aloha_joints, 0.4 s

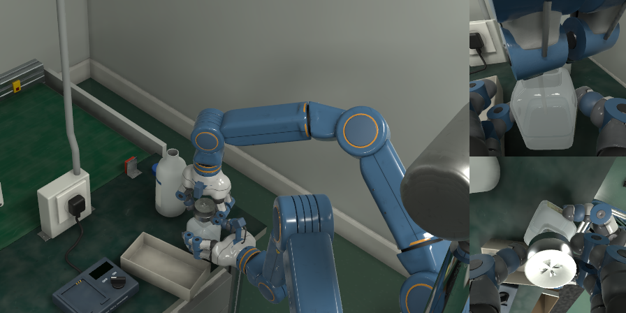R joints 10 49 30 76 -45 71 -167, 568 -135 132, 0 0 -100, -95 -31 0, 42, tips 0 -32 115, 16 31 117, -16 33 117. L joints -47 74 -13 106 37 -72 78, 546 -138 67, 98 -13 -14, -14 -99 -3, 64, tips 0 36 115, 15 -60 117, -15 -41 117. Torso joints 67. Camera -183 787 1303, 45 -61 -65, -76 -65 8
[-0.828, 1.288, -0.228, 1.855, 0.645, -1.256, 1.364, 0.56, 0.000, 0.036, 0.115, 0.015, -0.060, 0.117, -0.015, -0.041, 0.117, 0.174, 0.850, 0.526, 1.329, -0.780, 1.245, -2.907, 0.37, 0.000, -0.032, 0.115, 0.016, 0.031, 0.117, -0.016, 0.033, 0.117, 0.067]

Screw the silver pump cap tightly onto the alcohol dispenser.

[-0.828, 1.291, -0.228, 1.854, 0.645, -1.254, 1.362, 0.43, 0.000, 0.020, 0.110, 0.015, -0.060, 0.117, -0.013, -0.018, 0.110, 0.178, 0.855, 0.526, 1.338, -0.790, 1.236, -2.927, 0.24, 0.000, -0.013, 0.107, 0.012, 0.015, 0.111, -0.013, 0.015, 0.111, 0.067]
